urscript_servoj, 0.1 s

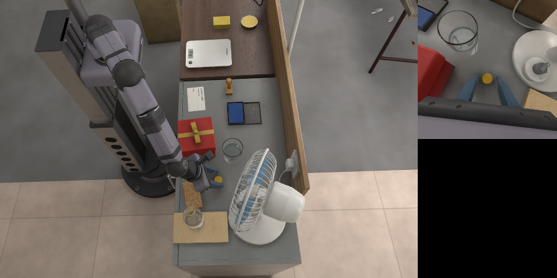R joints 60 71 68 41 43 -110, 437 -411 24, 44 14 -89, 31 -95 0, 50. Torso joints 912. Camera 465 -804 1162, -5 45 -89, 100 -1 -6
servoj([1.0492, 1.2332, 1.1928, 0.7232, 0.7450, -1.9121])
rq_move(156)
set_torso([0.912])

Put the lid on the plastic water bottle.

servoj([1.0490, 1.2350, 1.1914, 0.7256, 0.7429, -1.9138])
